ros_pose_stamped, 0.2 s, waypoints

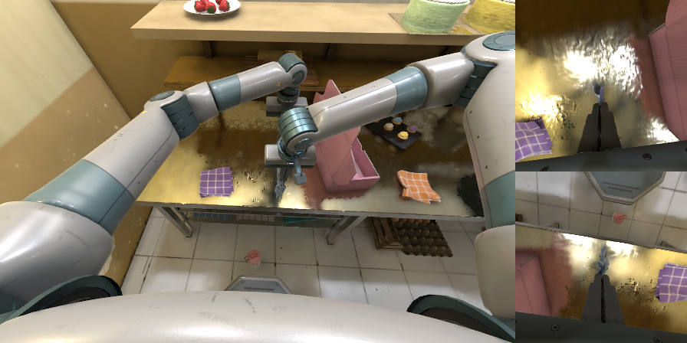R 483 -64 152, 20 0 -98, -2 100 0, 2. L 666 -63 149, 0 0 -100, 2 -100 0, 2. Base. Head 3 54. Camera 130 3 674, 58 3 -82, 5 -100 0
right_pose: {position: {x: 0.4827, y: -0.0642, z: 0.1515}, orientation: {x: -0.009, y: 0.995, z: 0.000, w: 0.102}}
right_gripper: {position: 0.0020}
left_pose: {position: {x: 0.6660, y: -0.0628, z: 0.1490}, orientation: {x: -1.000, y: -0.010, z: -0.001, w: 0.002}}
left_gripper: {position: 0.0020}
base: {forward: 0.0000, left: 0.0000, turn_left: 0.000}
head: {pan: 0.050, tilt: 0.948}

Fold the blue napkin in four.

right_pose: {position: {x: 0.4827, y: -0.0643, z: 0.1513}, orientation: {x: -0.009, y: 0.995, z: 0.000, w: 0.102}}
right_gripper: {position: 0.0010}
left_gripper: {position: 0.0006}
base: {forward: -0.0001, left: -0.0001, turn_left: 0.000}
